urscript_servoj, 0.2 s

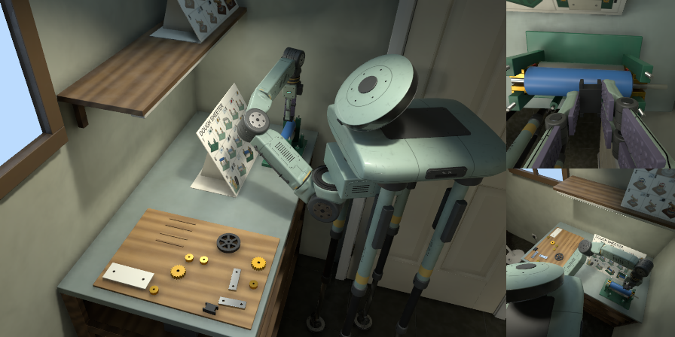R joints 34 121 73 86 58 107 -107, 269 -474 193, 0 2 -100, -39 -92 -1, 22. Torso joints 586. Base. Camera 653 1026 1082, -13 -78 -61, -99 14 3
servoj([0.5858, 2.1080, 1.2690, 1.5079, 1.0193, 1.8747, -1.8626])
rq_move(208)
set_torso([0.586])
set_base([0.000, 0.000, 0.0000])

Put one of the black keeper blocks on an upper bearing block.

servoj([0.7324, 2.1075, 1.3505, 1.3695, 1.0711, 1.8623, -1.8117])
rq_move(230)
set_base([0.000, 0.000, 0.0001])
